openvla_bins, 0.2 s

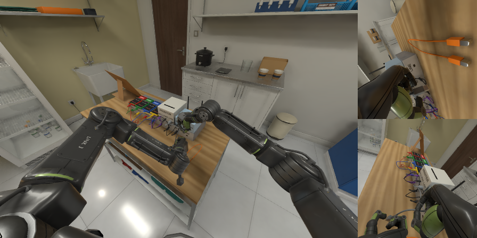R 12 57 616, -20 77 60, -44 -62 65, 0, tips 18 38 106, 20 47 107, 7 46 63, -10 44 56, -22 42 51. L -32 147 657, -60 -7 80, -80 13 -58, 16, tips 17 -25 106, 18 -69 108, 6 -44 74, -10 -40 66, -21 -39 60. Base. Head 16 39. Camera 628, 0 -77 -63

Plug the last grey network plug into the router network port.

128 128 128 128 128 128 1 128 128 128 128 128 128 128 128 128 128 128 128 128 128 128 127 127 128 128 128 128 23 129 124 128 128 132 128 128 128 128 128 128 128 128 128 128 128 128 128 128 128
